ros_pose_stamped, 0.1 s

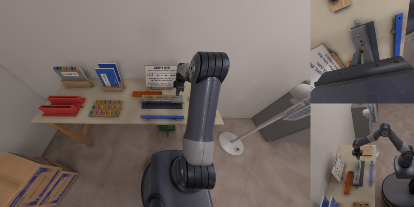R 585 -23 123, 0 0 -100, -100 1 0, 10. Base. Head 0 52. Camera 17 154 723, 61 0 -79, 0 -100 0
pose: {position: {x: 0.5845, y: -0.0231, z: 0.1233}, orientation: {x: 0.704, y: -0.711, z: 0.000, w: 0.001}}
gripper: {position: 0.0102}
base: {forward: 0.0000, left: 0.0000, turn_left: 0.000}
head: {pan: -0.001, tilt: 0.907}

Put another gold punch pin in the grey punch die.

pose: {position: {x: 0.5855, y: -0.0218, z: 0.1134}, orientation: {x: 0.703, y: -0.711, z: 0.001, w: -0.001}}
gripper: {position: 0.0002}
head: {pan: -0.003, tilt: 0.907}
